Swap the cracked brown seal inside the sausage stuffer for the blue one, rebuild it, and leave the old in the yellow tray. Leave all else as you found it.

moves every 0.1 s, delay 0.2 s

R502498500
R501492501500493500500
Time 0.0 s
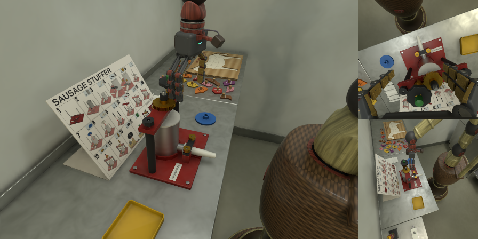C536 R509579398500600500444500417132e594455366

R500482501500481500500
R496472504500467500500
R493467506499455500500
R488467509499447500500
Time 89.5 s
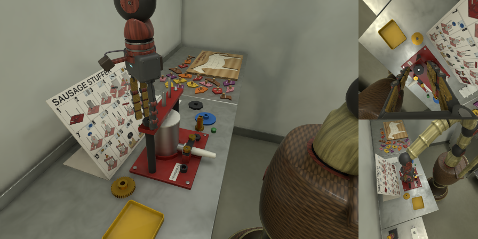C536 R480585368501600500444501583052e572464361

hold
hold
hold
R501498501500500500470
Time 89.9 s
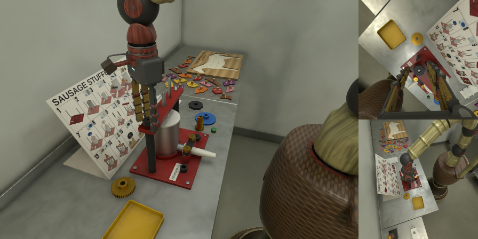C536 R481586367500600500445500583052e572464361

hold
hold
R502499500
hold
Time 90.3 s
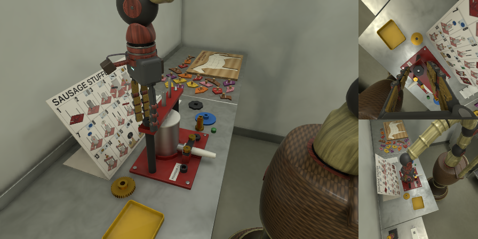C536 R480586368500600500445500583051e572464361

hold
hold
hold
hold
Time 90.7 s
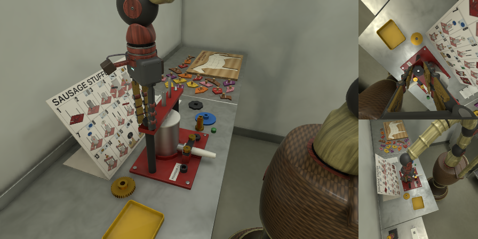C536 R480586368500600500445500583032e572464361

hold
R502498500500491500500
R502498500500470500500
R502498500499451500500
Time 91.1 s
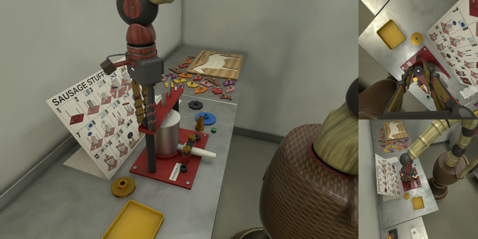C536 R480586368500600500442500581031e572464361

R502498500499442500500
R502498500499441500500
R502498500499441500500
R501498500499441500500
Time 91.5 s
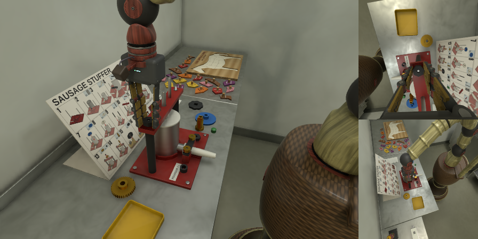C536 R481586368500600500405500530031e572464361

R501498500499441499500
R501498500500440500500
R501498500500440500500
R501498500500441500500
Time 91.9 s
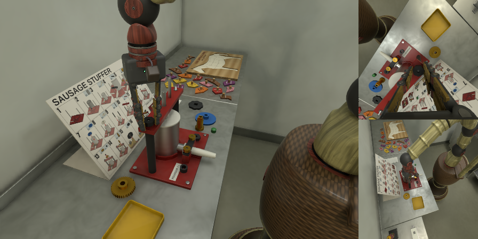C536 R481586368500600500413500451031e572464361

R501498500499441500500
R501498500499441500500
R501498499499441500500
R501498499499441500500
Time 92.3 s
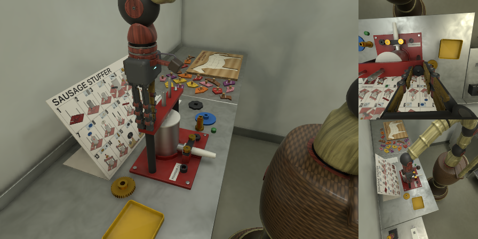C536 R481586368500600500478500402031e572464361

R501498499499440500500
R501498499499440500500
R501498499499441500500
R501498499499441500500
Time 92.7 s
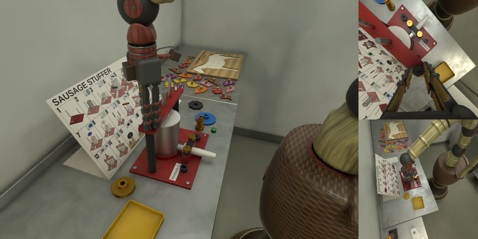C536 R481586368500600500566500425031e572464361

R502498499499441500500
R502498499499440500500
R502498499499441500500
R502498499499441500500
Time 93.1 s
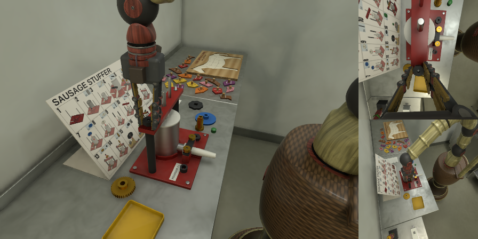C536 R480586368500600501600500498031e572464361

R503498499499441500500
R503498499499440500500
R503498500499440499500
R503498500499449499500
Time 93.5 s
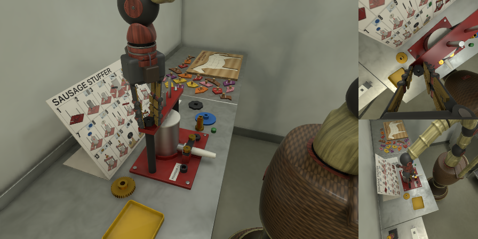C536 R480586368500600500577500564031e572464360

R503498500499471500500
R503498500500490500500
hold
hold
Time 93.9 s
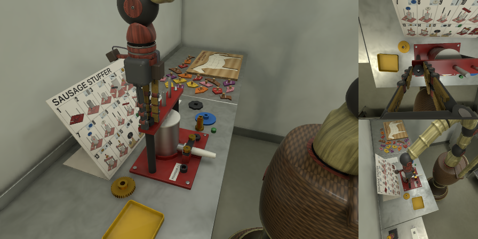C536 R480586368500600500529500596031e572464361

R502498500500500500500
hold
hold
hold
R502498500500500500500
hold
hold
hold
hold
R502498500500500500512
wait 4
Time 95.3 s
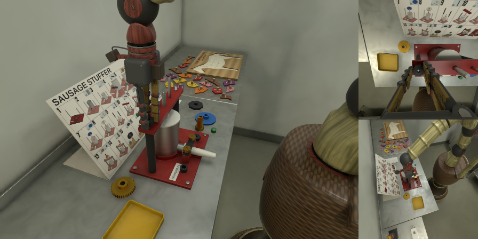C536 R480586368500600500528500596031e572464361

hold
R501499501500511500500
R502498501500533500500
R502498501500551500500
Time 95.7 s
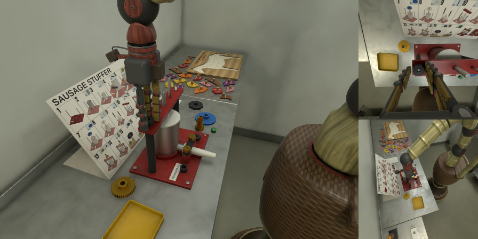C536 R481586368500600500529500596043e572464361

R502498500500560500500
R502498500500563500500
R502498500501564500500
R502498501501564500500
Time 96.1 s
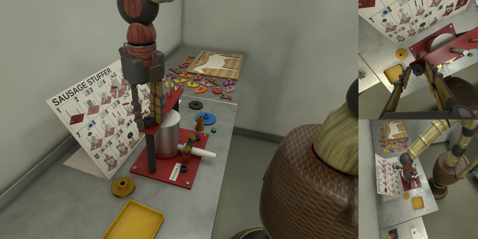C536 R481586368500600500584500554043e572464361

R502498500501564500500
R501498501500564500500
R501498500500564500500
R501499501501564500500
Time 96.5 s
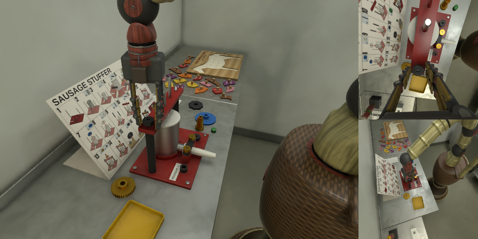C536 R481585368500600500598500478043e572464361

R502499500501564500500
R502498500501564500500
R502498500500564500500
R502498501500564501500
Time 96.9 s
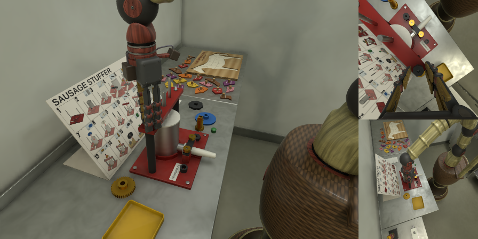C536 R481586368500600500534500406043e572464361

R502498501500564500500
R502498500501564500500
R501498500501564500500
R502499500501563500500
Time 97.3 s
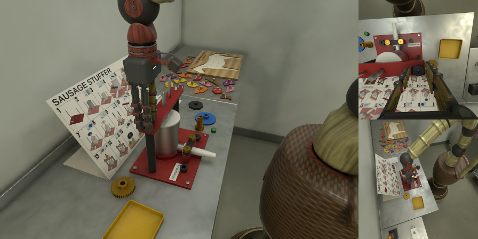C536 R481586368500600500457500410043e572464361

R502498501500563500500
R502498501500564501500
R502498501500564501500
R502498500500564500500
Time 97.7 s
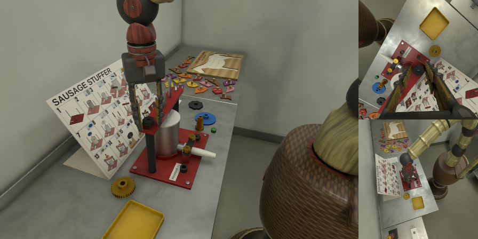C536 R481586368501600500403501477043e572464361

R501498500500564500500
R501498500501564500500
R502499500501564500500
R502498500501557500500
